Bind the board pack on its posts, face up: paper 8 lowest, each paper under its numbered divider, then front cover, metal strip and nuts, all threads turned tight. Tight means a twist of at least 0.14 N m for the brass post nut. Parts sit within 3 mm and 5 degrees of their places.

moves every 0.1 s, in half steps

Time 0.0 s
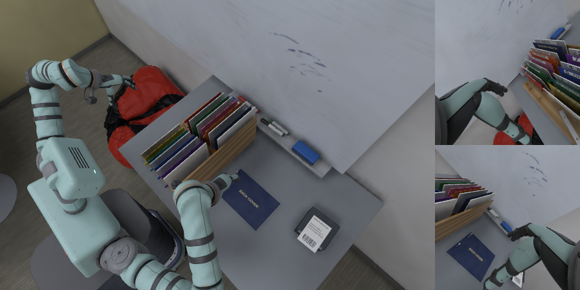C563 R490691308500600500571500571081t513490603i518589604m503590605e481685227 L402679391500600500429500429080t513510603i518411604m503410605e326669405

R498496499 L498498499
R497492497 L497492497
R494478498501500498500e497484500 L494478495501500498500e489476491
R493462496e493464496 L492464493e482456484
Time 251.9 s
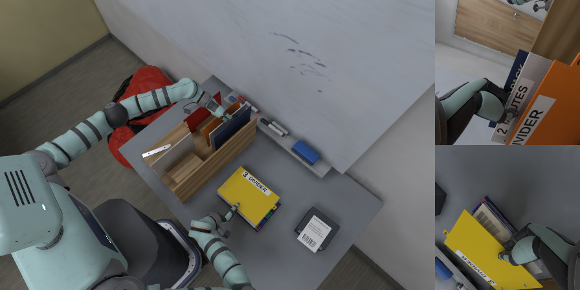C563 R501761312568508573498600491000t513535604i518543606m505543605e504698232 L493726392551586506435534567003t513470605i517454606m503454606e391691377

R497500497 Lt500501500i500505500m500501499
R500498497 Lt500493498i500503499m500503498
R501498498 Lt501486495i500506496m500505497
R502500501 L498486496506500505500t502480492i499510494m501506497
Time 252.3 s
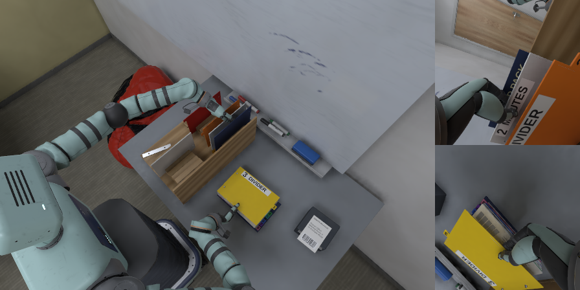C563 R501761312568508573498600491000t513535604i518543606m505543605e504699232 L493726392551586506434534567001t512470605i518457606m503455605e391691377

L498470496512500511500
R497498500 L501442493518500519500i499509496m501508497
R497498497 L502420491527500527500e527414500
R498498496 L501402493526500525500i500510496e531406492
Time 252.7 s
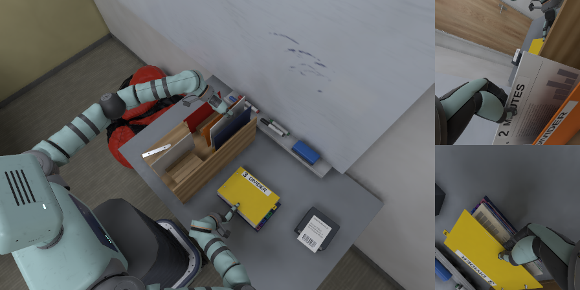C563 R501762312568508573498600491000t513535604i518543606m505543605e504699232 L493713392536591521431511571000t513468604i517456605m504456606e393679379

R497498497 L498390496520500520500e533414484
L497386497514500512500e528426480
L497386497e524436479
L497406497e524450479
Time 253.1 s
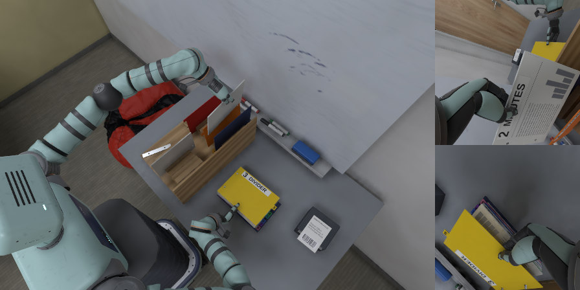C563 R501762312568508573498600491000t513535604i518543606m505543605e504699232 L493689392529591528430500572000t514468604i519456605m504457606e398662376

L497432497
L496460499500500500500
hold
L497496497
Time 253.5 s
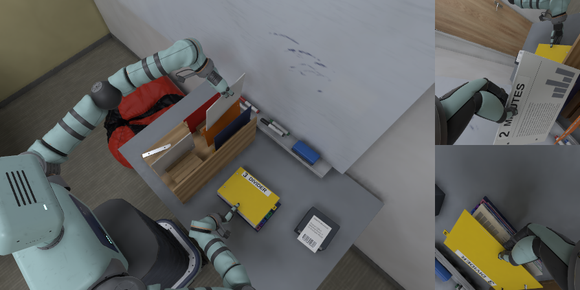C563 R501762312568508573498600491000t513535604i518543606m505543605e504699232 L493683392529592528430500572000t514468604i519456605m504457606e400657373

hold
R498496499498500499500 L495496496
R496494502486500485500 L498480485497494497500
R493490505470500471500e493510547 L501460472492486493500
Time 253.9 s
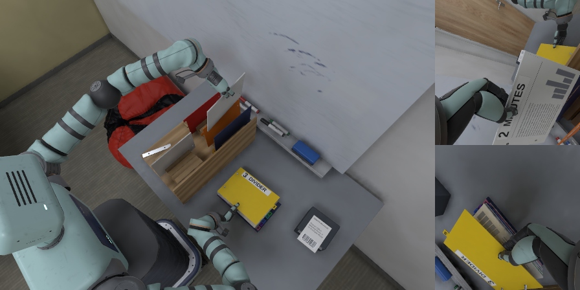C563 R501762313568508573502599487000t513535604i518543606m505543605e504700234 L494681391529592528429501570000t514468604i519456605m504457606e399656374

R493494505464504487500e496498550 L504434453486476488500
R493500505464508514500 L508412436480468483500
R496500502465512531500 L511402424480466480500
R500500500467512538500 L513402418482464479500
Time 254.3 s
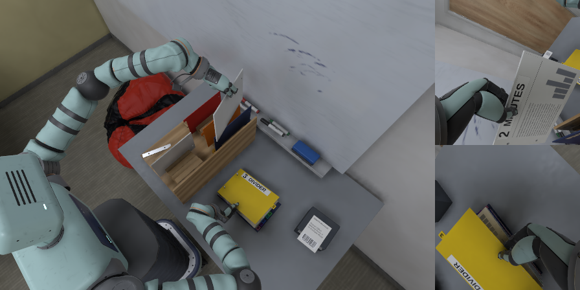C563 R500763313570535563493590458000t514535604i518544606m505543605e504697242 L497661375535591523415520549000t514468604i519456605m504457606e393647375

R502500501473510540500 L514402417481462476500e485434481
R500498503482510542500t504527486i498480490 L513404416481460473500e488426471
R502496504489508540500t501512496i499491497m500497499 L513408416484458470500e492420458
R503498503494504534500t499500500i500499500m500501500 L515412413487458470500
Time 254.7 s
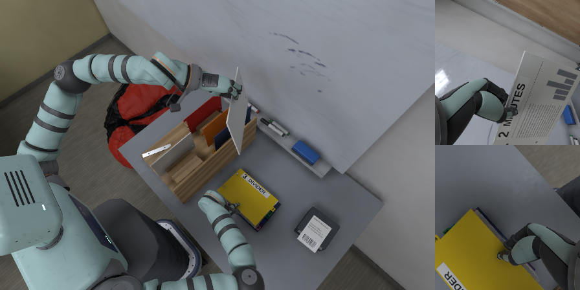C563 R500764313560559553467580449000t515534605i518545606m505543605e506690243 L500643359545586524411540521000t514468604i519456605m504457606e390630369

R503498503498502530500t499499500i500500499m500502500 L514416411488460471500
R506498502502500525500t499499499i500500499m500502499 L514422414489460470500
R497498495502500515500t499500499i500502500m500502500 L512434431492466472500
R482500484502500504500t500498499i500503499m500504500 L507452450494476479500
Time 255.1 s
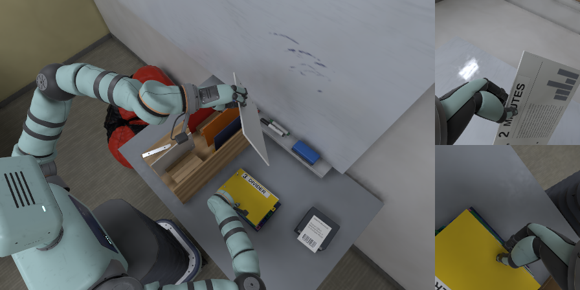C563 R500764312549569554453573450005t514529605i518547607m505546605e507689240 L505625340555577534421560491000t514468604i519456605m504456606e393617353

R476500476505500494500t499496499i500509499m500506500 L500472473498486487500
R473498473511500488500t499500500i500504499m499501500
R476496476515500486500t499496500i500505499m499505500
R484492478516500485500t499494500i500504499m499507500
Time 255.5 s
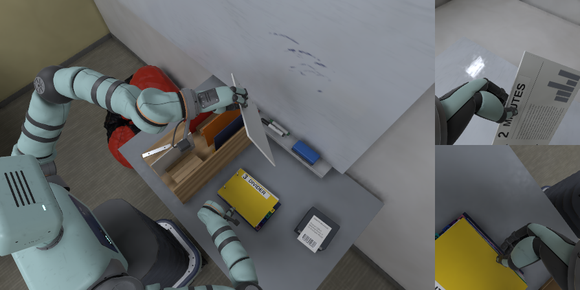C563 R496764308554561558459579455011t513528604i518553606m504550605e507690234 L505623338556575536424563488000t514468604i519456605m504456606e394615349

R487488475520500480500
R485486471525500477500
R484486476524500479500 L497496497
R486488480521500482500 L496496499
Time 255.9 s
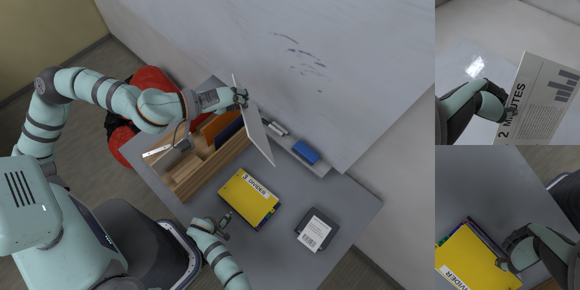C563 R493761302563539568474592471022t512522604i518556605m504556605e506694226 L505623338556575536424563488000t514468604i519456605m504456606e394615349

R491492486512500489500
R495494496504500495500
hold
hold
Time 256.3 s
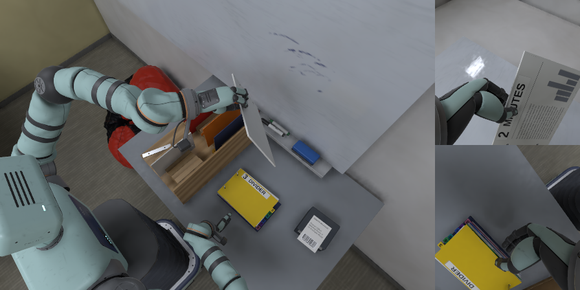C563 R492760301564534569477594475022t512522604i518557605m504556605e505696223 L505623338556575536424563488000t514468604i519456605m504456606e394615349

hold
hold
R502482504507502492500
R508466509516504482500
R514450517525506471500
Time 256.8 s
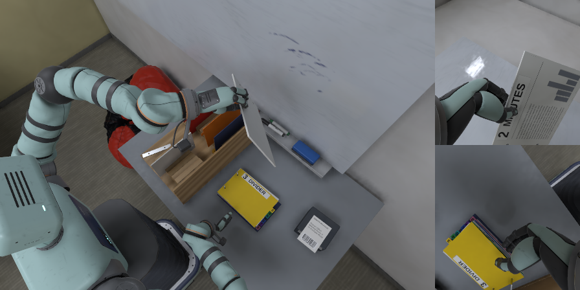C563 R494756302567526570483597481022t512522604i518557605m504557605e505696223 L505623338556575536423563488000t514468604i519456605m504456606e394615349

R519436524532508464500
R522430527536510459500
R522428527535510457500
R522426527534510455500
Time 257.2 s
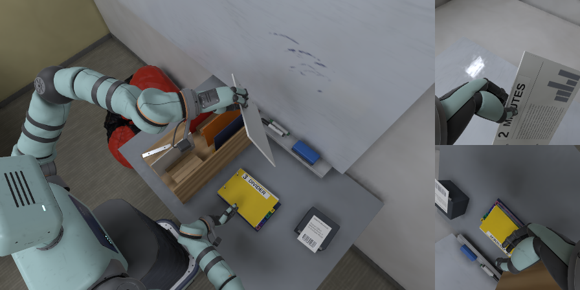C563 R499743307573493568507600502022t512522604i518557605m504557605e503701224 L505623338556575536424563488000t514468604i519456605m504456606e394615349

R524428527532508454500
R524428527531508453500
R526426528531510453500
R525426530528510453500
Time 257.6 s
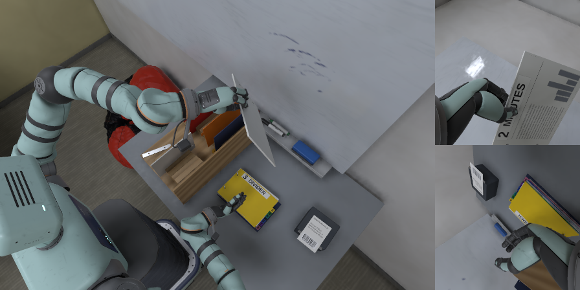C563 R505724313567449554545585526022t512522604i518557605m504557605e502705229 L505623338556575536423563488000t514468604i519456605m504456606e394615349

R525426530527510451500e503496540
R526426528525510450500
R527426529524508452500
R529426528522508450500
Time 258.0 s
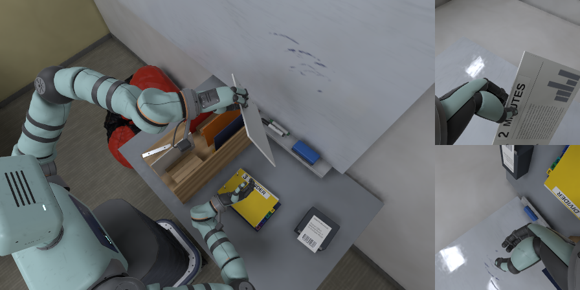C563 R511707319545419537574557535022t512522604i518557605m504557605e502704237 L505623338556575536424563488000t514468604i519456605m504456606e394615349

R529424528521508449500
R529422528518510449500
R529422528518510449500e505468546
R530422526515508449500e503464548
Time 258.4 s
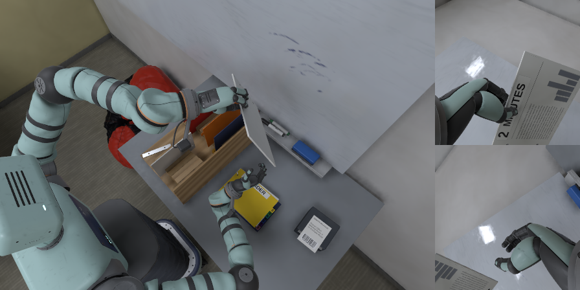C563 R517690325511403521592518535022t512522604i518557605m504557605e503698246 L505623338556575536424563488000t514468604i519456605m504456606e394615349

R530422526514508448500e500464548
R530420526514510448500
R529420525509510450500
R523420523508508454500
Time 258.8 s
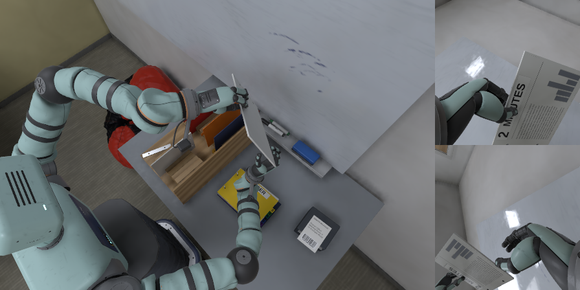C563 R523673331472405512593476528022t512522604i518557605m504557605e503690256 L505624338556575536423563488000t514468604i519456605m504456606e394615349

R514422520507508461500
R498430514504506474500
R484440510502502489500
R476450506
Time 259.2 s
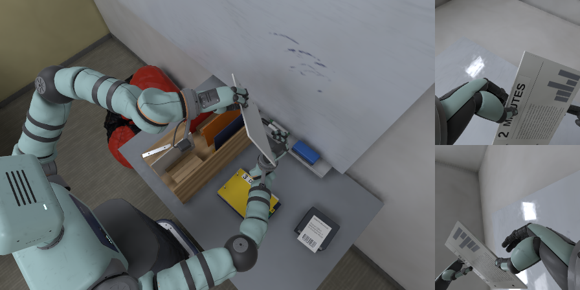C563 R524659334453412510587456523022t512522604i518557605m504557605e502683262 L505624338556575536423563488000t514468604i519456605m504456606e394615349

R476460503t500503500i500498500m500498500
R483470501t500505500i500496500m500495500
R487480502
R492488501t500504500i500496500m500495500 Lt502483493i498511495
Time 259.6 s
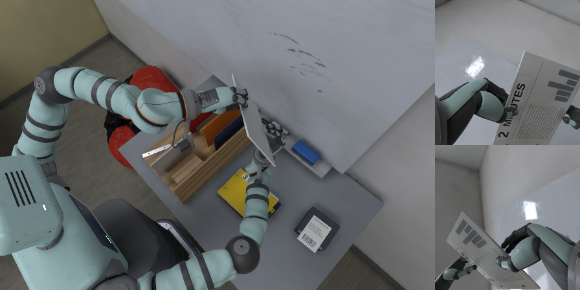C563 R521653335453412510587456523017t513525604i518554605m504554605e503679261 L505623338556575536424563488000t514468604i519456605m504456606e394615349

Rt500504500i500496500m500495500
Ri500496500m500495500
Rt500504500i500496500m500495500
Rt500504500i500496500m500495500
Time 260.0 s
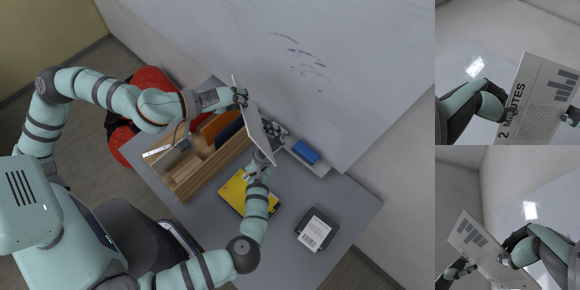C563 R520652335453412510587457524006t513530604i518549605m504547605e503679261 L505623338556575536423563488000t514468604i518456605m504456606e394615349

Rt500504500i500496500m500495500
Rt500501500i500495500m500499500
Rt500499500i500495500
Rt501507498i499497499m500497499
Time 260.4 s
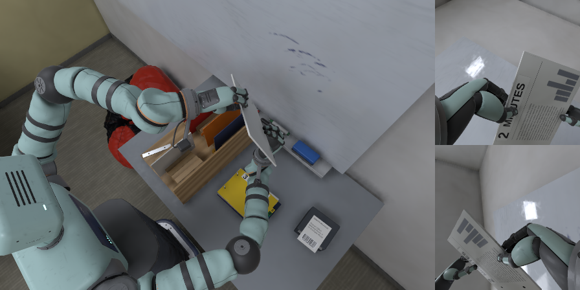C563 R520652335453412510587457523002t513530605i518545606m504545606e503679261 L505623338556575536424563488000t514468604i518456605m504457606e394615349

Rt502520492i499491495m500492496
Rt504530485i498485491m500489494
Rt504531484i499482490m501489494
R494498500t504530484m502489494
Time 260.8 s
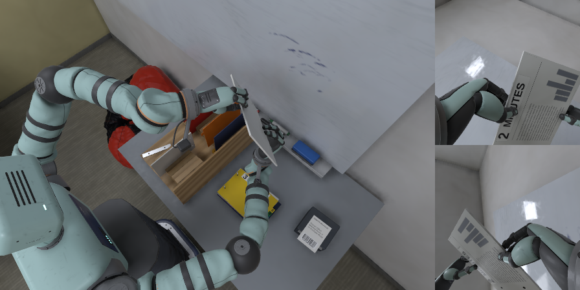C563 R520652335453412510587457523000t513533604i519544605m503544605e503679261 L505624338556575536423563488000t514468604i518456605m504457606e394615349

hold
hold
R496496499m497488494
hold
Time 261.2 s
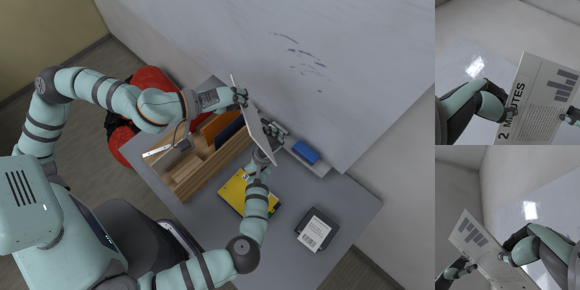C563 R520652335453412510587457523000t513533604i517544605m506544605e503679261 L505624338556575536423563488000t514468604i518456605m504457606e394615349

hold
Lt500491497i499506498m500503498
R496496499 Lt499500500i500501500m500499500
Lt500501500i500499500
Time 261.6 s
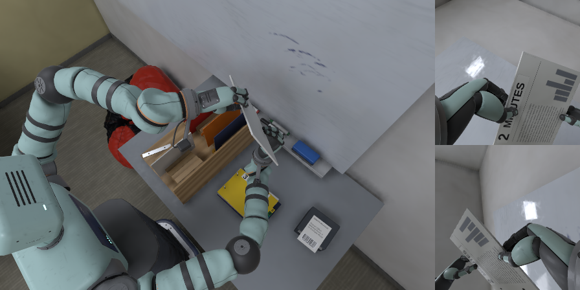C563 R520652335453412510587457523000t513533604i517544605m506543606e503679261 L505623338556575536424563488001t514469604i518455606m504456606e394615349

Lt500502500i500499500m500498500
Lt500502500i500498500m500498500
Lt500502500i500497500m500497500
Lt500506500i500493500m500492500
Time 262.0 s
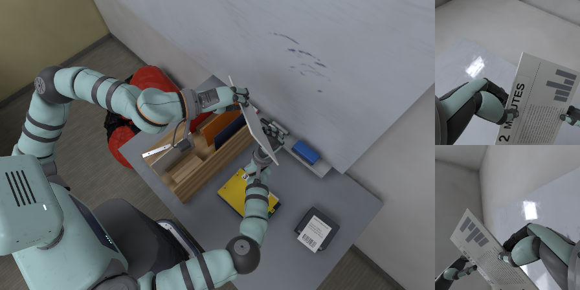C563 R520652335453412510587457523000t513533604i517544605m506543606e503679261 L505623338556575536424563488006t514472605i518452606m504453606e394615349

Lt499506500
Lt499504500
hold
L490490496
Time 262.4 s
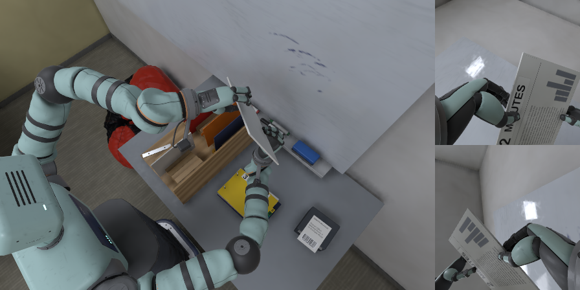C563 R520652335453412510587457524000t513533604i517544605m506543605e503679261 L505623338556575536424563488017t513477605i518447606m504447606e394615349

L481478491
R493506496498500506500m499488493 L471474491500502500500
R487522491497498516500e504508490 L463482497500506503500
R481546486495496530500e504520480 L465512522502514507500t500499500
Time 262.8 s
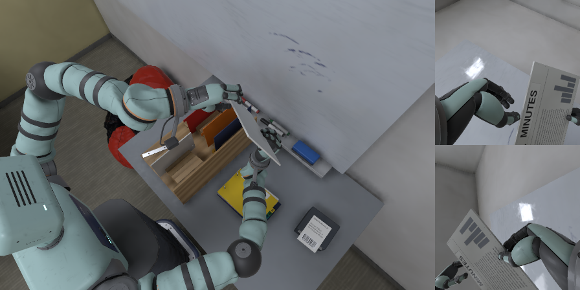C563 R519655334459410511589462525000t513534604i517544605m502543605e504679259 L500620337556575535423563489017t513477605i518447606m504447606e390613351

R473568482490492545500m502490494 L474558551502524510500t500498500
R472582481486490552500 L479588572504528511500e467550583
R470586479485492553500 L481602579504530511500e467560580
R470586476484492555500 L481604579505530510500e471566573
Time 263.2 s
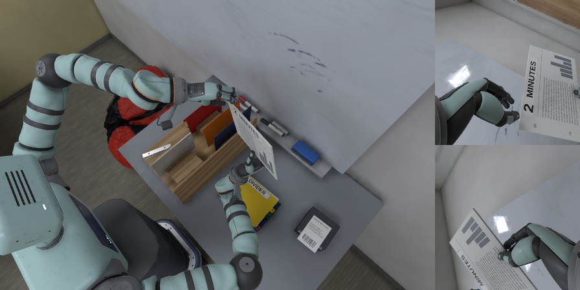C563 R515673330494402519595501532000t513534604i516545605m501542605e505689251 L496637350556579526418557507016t513475605i518447606m504447606e382622367

R470586474482492554500 L482602575506530511500
R470586474481492552500 L482602572506530511500
R471588472479492551500t503529485m503491495e494538468 L482604572508530509500
R473588473476492551500e494530468 L482604575508528509500
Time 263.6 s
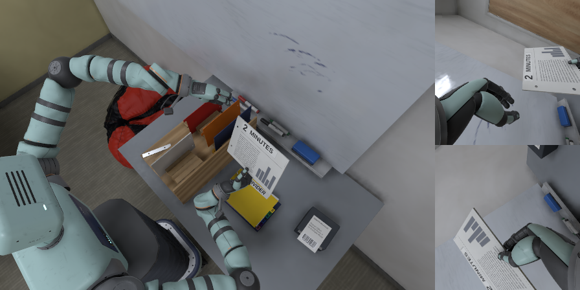C563 R510696324537414537581549533000t513534604i516545605m504543605e504699243 L492664369555582516418548531015t513475605i518447606m504447606e377637380

R474588475475490550500e492526467 L485606575509528508500
R476588476472490547500t502528484m500489493e494522468 L485606572510530506500
R476590476469492547500e497516470 L483608571510530506500
R476590473469492547500e498508472 L485608569509528508500
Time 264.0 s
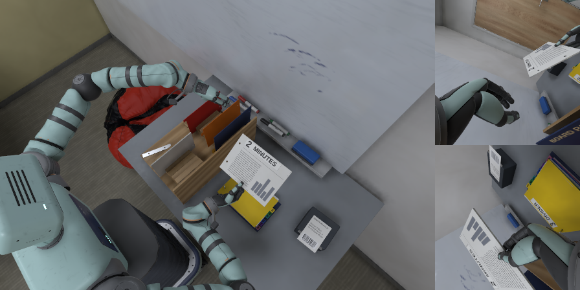C563 R505718319561444556553581523000t513533604i516545605m502542604e502704235 L489688386553584509425541551015t513475605i518447606m504447606e377663387

R477588472468492546500m502491495e500500476 L485606569510528506500
R478590473465492543500e503494481 L486602559512526505500
R480590477466492542500 L489594546510520504500
R483586480470494535500t501529484m497488493 L492576530506512502500
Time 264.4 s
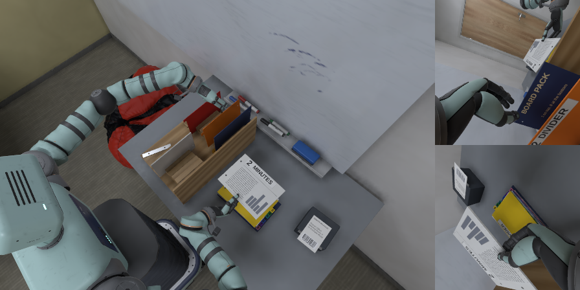C563 R501738315569478569526596505000t513533604i517543605m507543605e503704230 L487708397551586506433536566015t513475605i518447606m504447606e383681384

R489574485479496524500 L497550513
R494556492488496514500 L497524503502502501500e517522486
R495538496 L496506499
R498520499 L497498497
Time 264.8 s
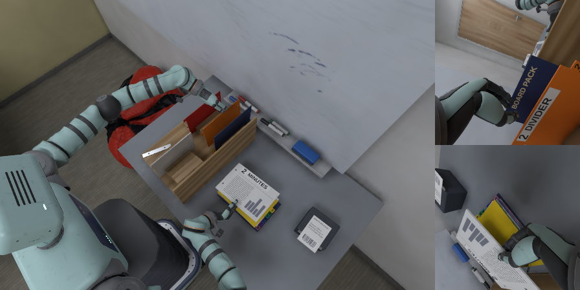C563 R500753313569494572514599495000t513533604i517544605m506543605e502705229 L486716399551586505435535568015t513475605i518447606m504447606e385686382

hold
hold
hold
hold
hold
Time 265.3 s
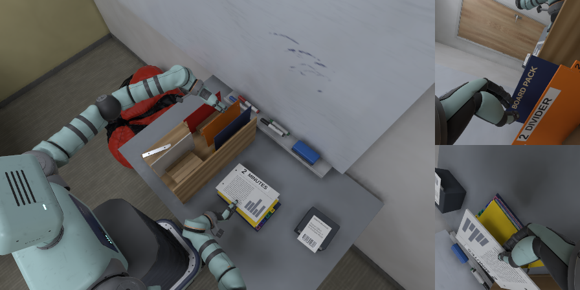C563 R500753313569494572514599495000t513533604i517544605m506543605e502706230 L486716399551586505435534568015t513475605i518447606m504447606e386686382

R501496498
hold
hold
hold
R498500499498502499500 L496508499
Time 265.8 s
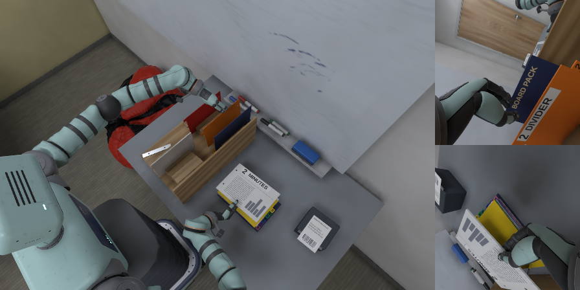C563 R500753313569494572514599495000t513533604i517544605m506543605e502705229 L486716399551586505435534568015t513475605i518447606m504447606e386686382

R498504499500502497500 L496520499
R498510499500502494500t503530484i499483491m498487492 L496526499
R500512497500502494500 L496530499
R497510497 L500522497
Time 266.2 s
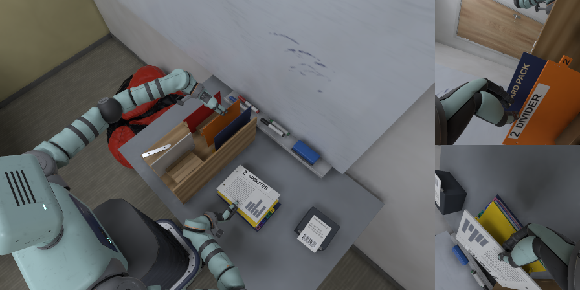C563 R500755313570493571516598494000t513533604i518544605m505543605e501708230 L486721399551586505435534568015t513475605i518447606m504447606e386689381

R497506497500502497500i498485492m499488493 L504512493
R500506497 L504512490
R498506499 L501516493
R498504499 L498518496
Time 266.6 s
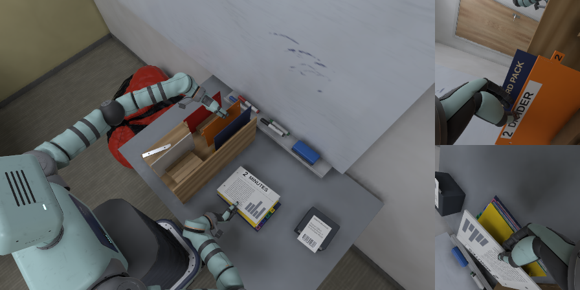C563 R500758313570492571518598493000t513533604i518544605m504543605e500709231 L487726398551586505435534568015t513475605i518447606m504447606e388691380

R498502499 L497514497t500497500i500504500m499504500
L497506497t500495500i500506500m499506500
R499498502 Lt500495500i500506500m500506500
R497498500 Lt500495500i500507500m500506500
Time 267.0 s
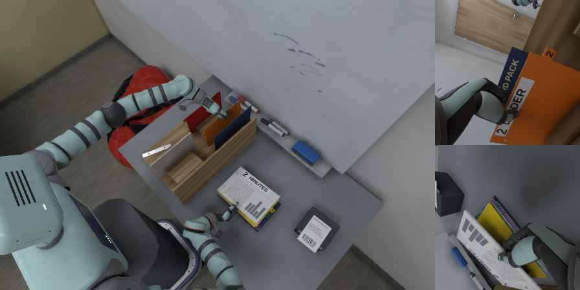C563 R500759313570492571518598493000t513533604i518544605m504543605e500710231 L487729398551586505435534568007t513471605i518452606m503452606e388692379

R496500499 L497496497t500495500i500507500m500506500
R497500497 Lt500495500m500505499
R498498496 Lt500497499m500502499
R500498497 Lt501489496i499506498m500503498
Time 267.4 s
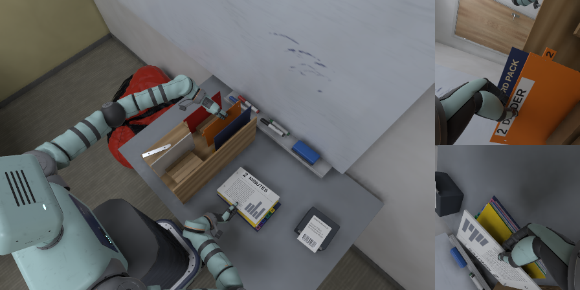C563 R500759313570492571518598493000t512533604i518544605m504543605e499710231 L487729398551586505435534568000t513470605i518457606m503456606e388692379

R501500498 L498494496502500501500t502482493i498509496m501504497
R500500500 L498482496508500507500t502481492i498511495m501505497
R499498502 L500464494514500512500t502481492i499511495m501506497
R497498500 L501438493523500520500m500507497
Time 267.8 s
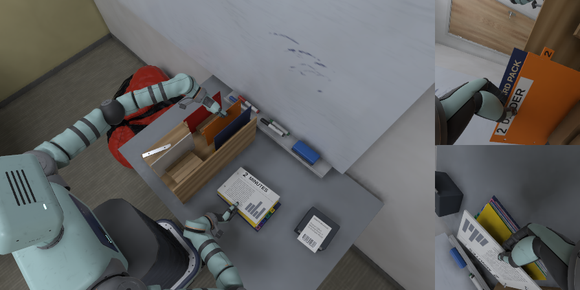C563 R500760313570492571518598493000t512533604i518544605m504543605e499710231 L488726398546588510433527569000t512467604i516458605m504456605e388689380

R497498497 L501418493527500527500i500512495
L500400494524500524500e525410495
L500390494518500519500e528412490
L498386496511500512500e523424483
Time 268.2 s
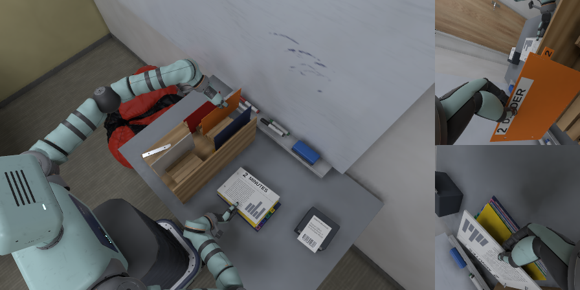C563 R500760313570492571518598493000t512533604i518544605m504543605e499710231 L488708398532591525431505572000t513467604i519458605m503457605e391670380

L497390497
L496410499
L497438497
L497466497
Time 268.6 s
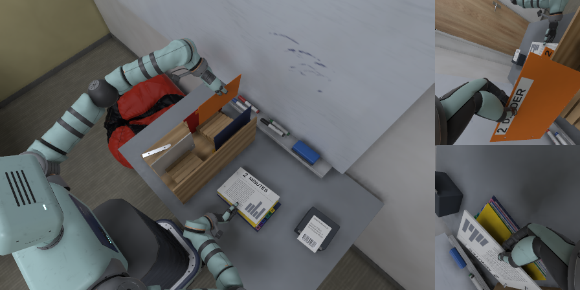C563 R500760313570492571518598493000t512533604i518544605m504543605e499710231 L488686398529592528431500572000t513467604i518458605m503457605e395659377

L497488497
Rt504530483m500489494
hold
hold
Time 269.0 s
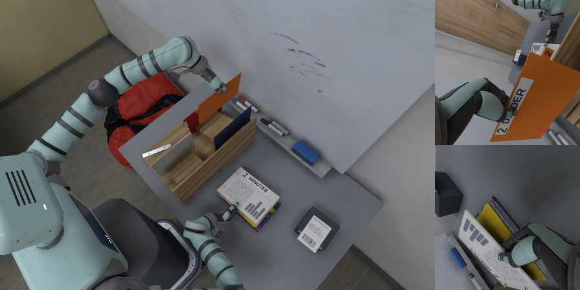C563 R500760313570492571518598493000t513533604i518544605m503543605e499710231 L488685398529592528431500572000t513467604i518458605m503457605e395659377

Rm502493496
R496496499486500498500 L499486489500496497500
R494496500460500497500e506486532 L504466474495488493500
R495496503451504505500t503529484m502491496 L508440454489480491500
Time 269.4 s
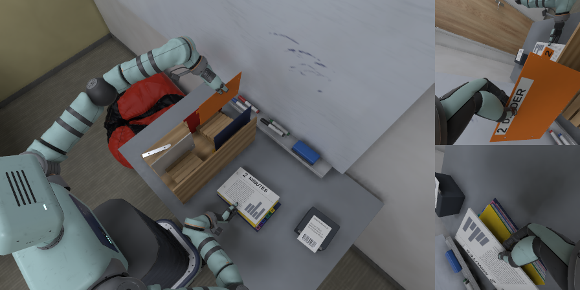C563 R500761313570502571519596480000t513534604i518545605m503544605e500709234 L489682395530591528428503569000t513467604i518458605m503457605e393657378

R496500505456510520500i498483491m501490495 L514416432485472487500
R497502503464514532500i498482491m501489494 L519400418482466481500e484444497
R499500502471516539500 L521398412480464480500e488436487
R500498500477514544500t501526486i498480490m502490495 L522400411482462479500
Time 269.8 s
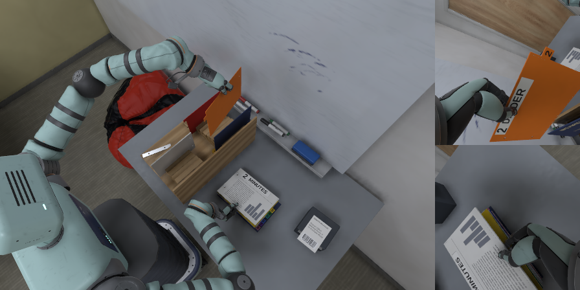C563 R500763313572536560495588452000t514536603i518547606m503544605e501705240 L493662379534591524414520548000t513467604i518458605m503457605e389645377

R502498501485512548500 L521400409484460476500
R503498503492510546500t500514494i499489495m500495497 L521404406486460474500
R504496501498506541500t499500500i499500500m498498499 L523406403487460473500
R504494501502502534500t500499500i500501500m498499499 L525410402488460471500
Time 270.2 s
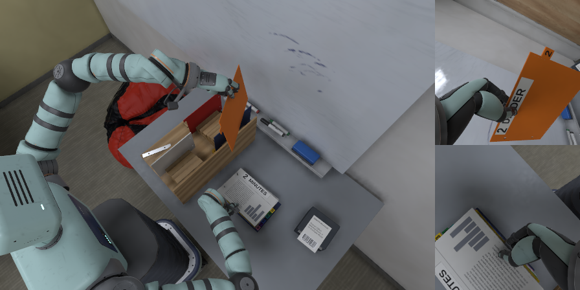C563 R500764313558563552464577448000t514536603i517548606m504546607e503700239 L499641358544586527410540517000t513467604i518458605m503457605e389628368

R504494501503500527500t500498500i500501500m499499499 L523412401490458472500
R500496497503500518500t500498500i500501499m499500498 L520424414493462475500e528444410
R486498488502500507500t500497500i500501499m499501498 L515442434496472478500
R477498480505500497500t500494500i500504499m500506498 L507464458498482485500
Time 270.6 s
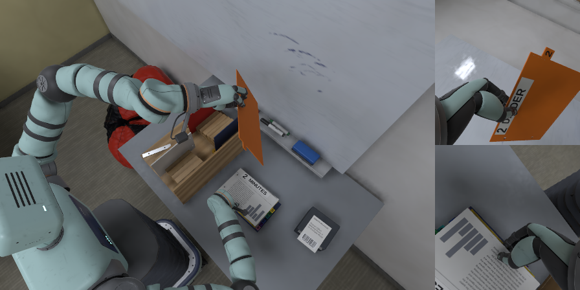C563 R500764313549569553453572449004t514532604i517550606m503548606e504699236 L504627341550580534417555493000t513467604i518458605m503457605e394616350

R474498475509500489500t499493501i500503500 L498482485
R476498476512500486500t499492501i500505500m500507499
R482494479516500485500i500504500m501505500
R486490477519500482500
